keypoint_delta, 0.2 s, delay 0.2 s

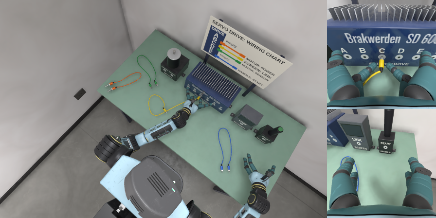R 487 1043 46, 37 53 76, 90 0 -44, 112, tips 19 -66 131, 19 66 131, -19 66 131, -19 -66 131. L 212 1117 440, 58 31 75, 79 0 -62, 112, tips 19 86 120, 19 -86 120, -19 -19 131, -19 18 131. Base. Camera 1187, 0 95 31, 100 0 0

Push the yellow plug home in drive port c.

R500500500500500500500500500t500500500i500500500m500500500r500500500 L493502492500500501500500501t500500500i500500500m500500500r500500500 B500500500
